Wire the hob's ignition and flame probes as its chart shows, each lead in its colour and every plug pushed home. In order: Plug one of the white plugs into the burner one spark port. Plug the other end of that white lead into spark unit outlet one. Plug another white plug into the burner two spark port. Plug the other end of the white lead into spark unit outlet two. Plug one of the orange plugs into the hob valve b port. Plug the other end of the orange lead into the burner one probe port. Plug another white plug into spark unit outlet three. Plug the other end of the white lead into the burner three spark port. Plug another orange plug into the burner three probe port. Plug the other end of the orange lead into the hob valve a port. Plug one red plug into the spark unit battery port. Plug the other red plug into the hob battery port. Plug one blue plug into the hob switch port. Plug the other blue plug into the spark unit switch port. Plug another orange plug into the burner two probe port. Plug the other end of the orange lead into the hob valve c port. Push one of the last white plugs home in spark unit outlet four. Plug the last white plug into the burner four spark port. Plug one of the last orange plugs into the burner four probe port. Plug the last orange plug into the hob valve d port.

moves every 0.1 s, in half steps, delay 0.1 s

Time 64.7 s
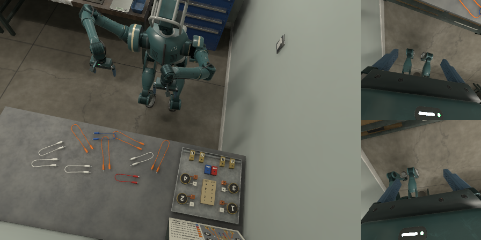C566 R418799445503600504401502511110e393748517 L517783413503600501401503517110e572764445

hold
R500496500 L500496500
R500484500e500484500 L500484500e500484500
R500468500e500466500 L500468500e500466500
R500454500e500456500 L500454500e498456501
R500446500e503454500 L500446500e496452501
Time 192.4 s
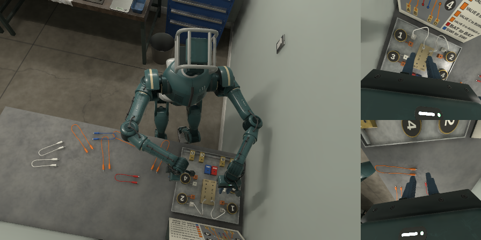C566 R526818303479598502501502400026e471761342 L602799280504593464400505503030e632764365

R476508515497474518500
R476510515497472518500
R478510514496474517500
R478510514494474518500
R478510514494474518500
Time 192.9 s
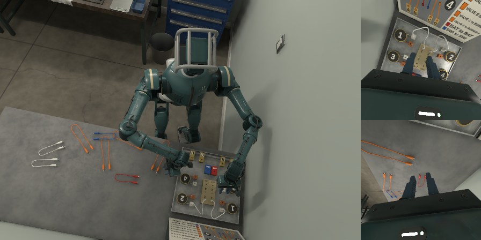C566 R519821307463593492526502403026e468760343 L602799280504593464400505503030e632764365

R479512513495474515500
R481512511492472515500
R481514511492472515500
R478514511492474515500e487492506
R479516510490474513500
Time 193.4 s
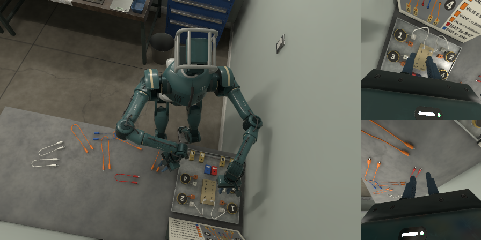C566 R513824310454585474550501413026e465759344 L602799280504593464400505503030e632764365

R481516511490474513500
R481516511489474515500
R482520510488472513500
R482522510486472512500
R482524510488474510500
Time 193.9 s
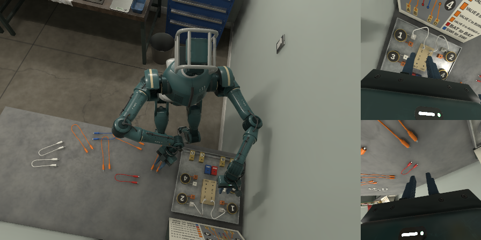C566 R507828312452575454571501429026e460759346 L602799280504593464400505503030e632764365

R485526510488474510500
R485530510487474509500
R485536510485472510500
R487544509484472509500
R488552510485474507500
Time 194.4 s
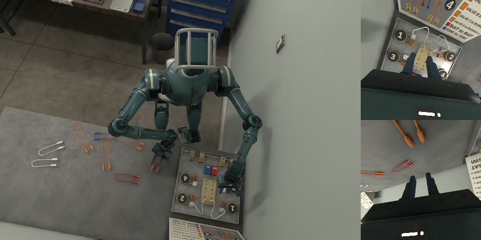C566 R503837314462561431588501452026e456764347 L602799280504593464400505503030e632764365

R491564508488478505500
R494574505491484502500e487572506 Le499500498
R497572503496492501500e487580509
R497562503
R500546500e500544506
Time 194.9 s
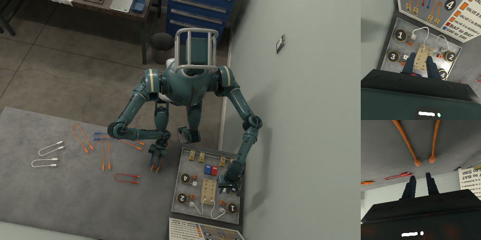C566 R501853315471554421594500465026e454777348 L602799280504593464400505503030e632764365

R501532502e492540509
R500516500
hold
hold
R500500500
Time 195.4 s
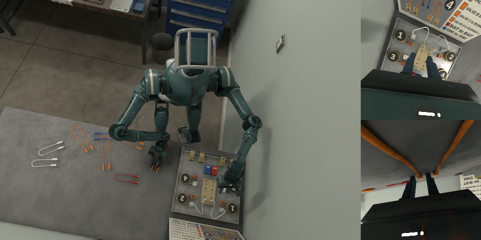C566 R501861316471554421594500465026e454785349 L602799280504593464400505503030e632764365

R500500500500500500474
hold
hold
hold
hold
hold
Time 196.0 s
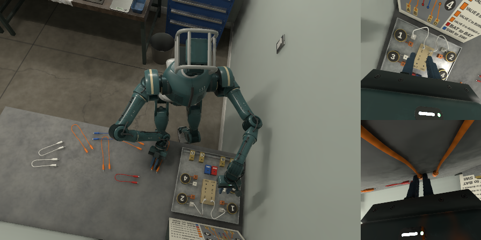C566 R501861316471554421594500465011e454785349 L602799280504593464400505503030e632764365

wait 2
R498490501
R498478501
R500466500
R500456500
R500442500
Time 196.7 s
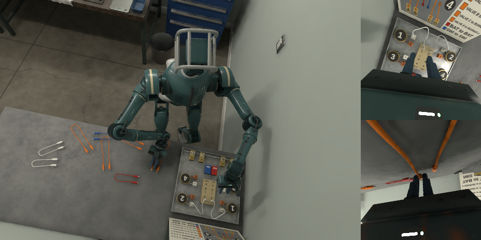C566 R501857316471554421594500466010e452782349 L602799280504593464400505503030e632764365

R500434500498500501500
R500432497497498500500
R500432497496498501500
R500430494494498502500
R499430493494496502500
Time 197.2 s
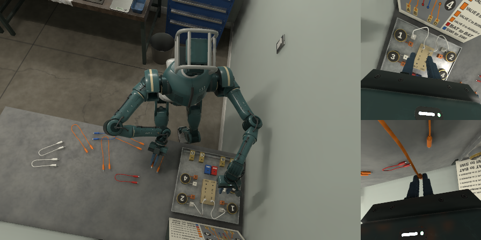C566 R501839315472553420594500467010e447773351 L602799280504593464400505503030e632764365

R501430492494496502500e487458509
R501430492491496502500
R503428492490494503500
R503430492490494503500
R502428490490496503500
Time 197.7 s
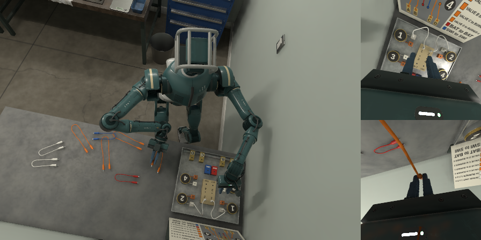C566 R502819313474546415596500471010e444763354 L602799280504593464400505503030e632764365

R501430492490496503500
R502428490489494502500
R502428490489494502500
R502428490489494502500e489466520
R502428490489494502500
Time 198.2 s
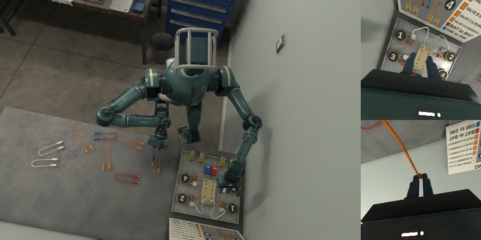C566 R502798310478537410597500476010e440755358 L602799280504593464400505503030e632764365

R501428492490496503500
R501428492491496502500
R502430490490496501500
R502428490490498501500
R502428490489498502500
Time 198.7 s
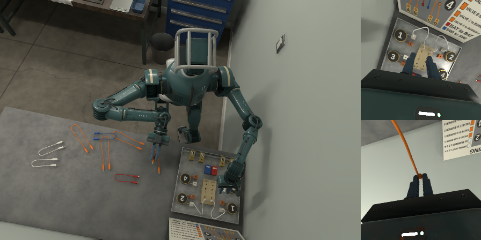C566 R503778307481527406598500480010e437748364 L602799280504593464400505503030e632764365

R501428492489496502500
R501428492490496501500e493476519
R502428493489496502500
R503428492489496502500
R502428490489498502500
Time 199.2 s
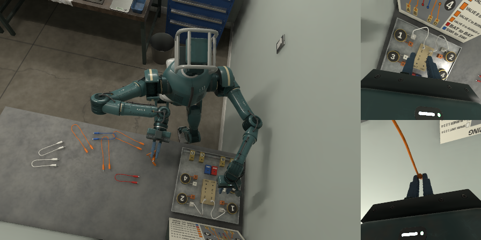C566 R503758305484517403599499483010e436742368 L602799280504593464400505503030e632764365

R502428490489498502500
R503430492489496502500
R503430492489496502500
R501428492487498500500
R501438492490498501500e503482510
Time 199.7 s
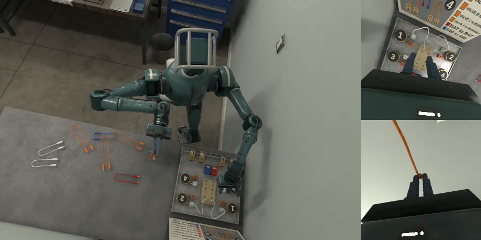C566 R504737302486507401599500486010e436738370 L602799280504593464400505503030e632764365

R500448494490498501500
R500462497
R500472497496498501500
R502486499
R500496500
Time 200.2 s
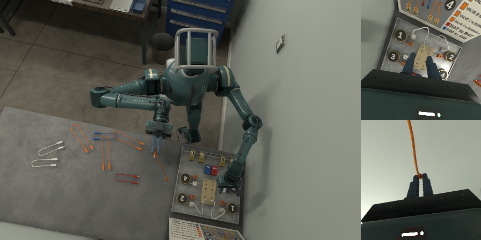C566 R504724300488500401599499488010e436735372 L602799280504593464400505503030e632764365

hold
hold
hold
hold
hold
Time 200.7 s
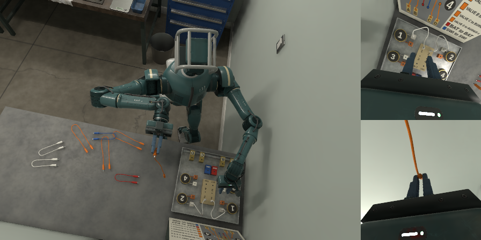C566 R504723300488499401599499488010e436735372 L602799280504593464400505503030e632764365

hold
hold
hold
hold
hold
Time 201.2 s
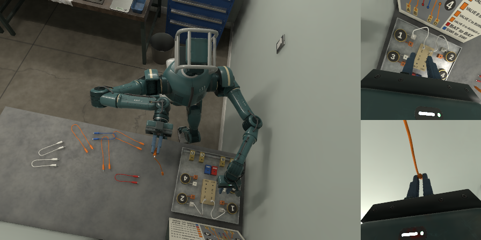C566 R504723300488499401599499488010e436735372 L602799280504593464400505503030e632764365

hold
hold
hold
hold
hold
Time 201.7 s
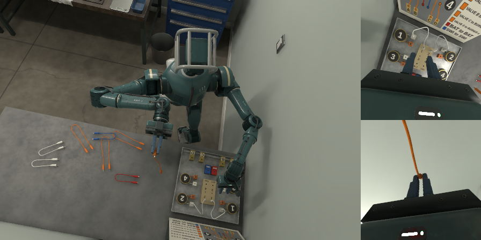C566 R504724300488499401599499488010e436735372 L602799280504593464400505503030e632764365

hold
hold
hold
hold
hold
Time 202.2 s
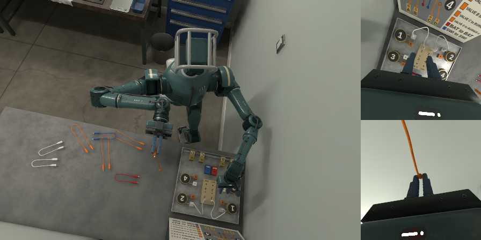C566 R504724300488499401599499488010e436735372 L602799280504593464400505503030e632764365

hold
hold
hold
hold
hold
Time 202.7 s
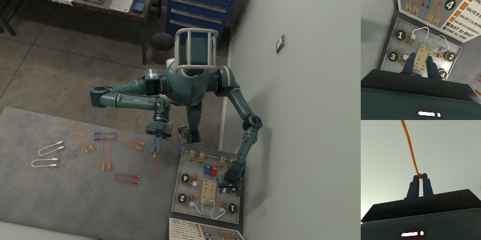C566 R504723300488499401599499488010e436735372 L602799280504593464400505503030e632764365

hold
hold
hold
hold
hold
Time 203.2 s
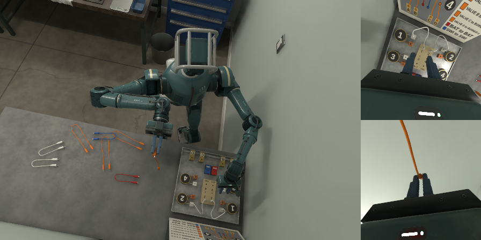C566 R504723300488499401599499488010e436735372 L602799280504593464400505503030e632764365

hold
hold
hold
hold
hold
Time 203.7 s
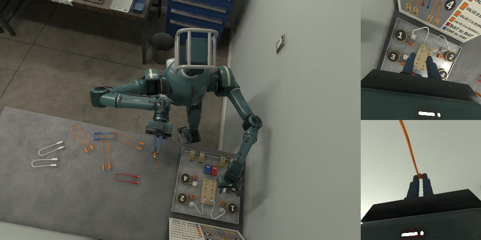C566 R504723300488499401599499488010e436735372 L602799280504593464400505503030e632764365

hold
hold
hold
hold
hold
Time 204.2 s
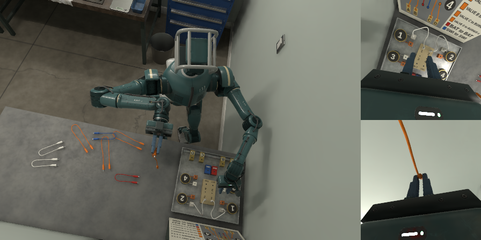C566 R504723300488499401599499488010e436735372 L602799280504593464400505503030e632764365

hold
hold
hold
hold
hold
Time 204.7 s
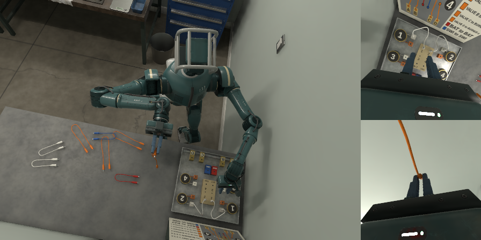C566 R504723300488499401599499488010e436735372 L602799280504593464400505503030e632764365

hold
hold
hold
hold
hold
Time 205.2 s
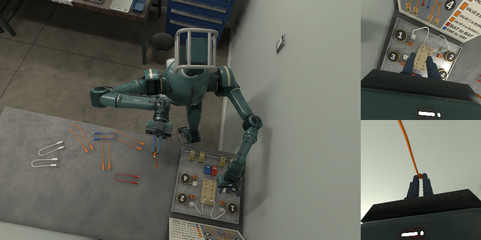C566 R504723300488499401599499488010e436735372 L602799280504593464400505503030e632764365

hold
hold
L491500508
L482502516497502500500
L471502525
L462504533497504500500
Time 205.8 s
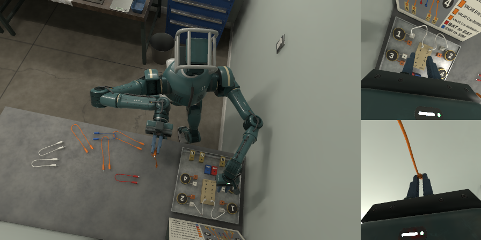C566 R504724300488499401599499488010e436735372 L600799283504593462400506504030e633764366

L452506539496506501500e515498508
L443508544496506501500
L440508547494506500500
L438510545494506500500
L439512542496506501500
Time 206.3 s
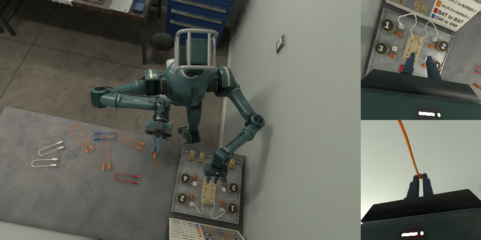C566 R504723300488499401599499488010e437735372 L585801294502591458401506509030e636765367

L437512541494506502505
L437514541493506501500
L433516542494506500500
L433516539494506500497
L435516538493506501500
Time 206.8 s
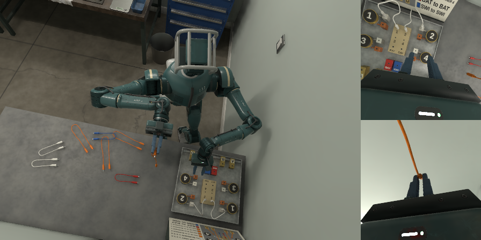C566 R504723300488499401599499488010e437735372 L567805305499588452401506514035e633767365

L436516536494506502500e468500488
L434516533494506502500
L434516531493506501500
L432518532493506501500
L433520529493506501500
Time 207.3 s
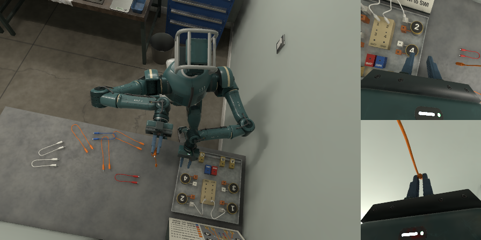C566 R504724300488499401599499488010e437735372 L549810315495584447402506519032e623768362

L431526527493506501500
L433528526494506502500
L432528525494506502505e445512492
L433530523493504501500
L435530522493504501500
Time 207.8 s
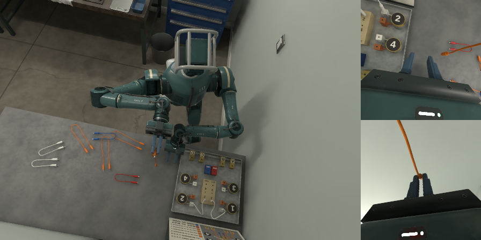C566 R504724300488499401599499488010e437735372 L530817322491581442403507523037e609772359

L442528518494506502497
L452522515494506502500
L464518510
L477512507498502501500
L488508505498502501500
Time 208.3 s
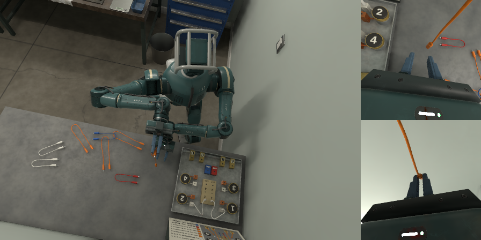C566 R504723300488499401599499488010e437735372 L517824326488578438404507527034e596777359

L496502501
hold
hold
hold
hold
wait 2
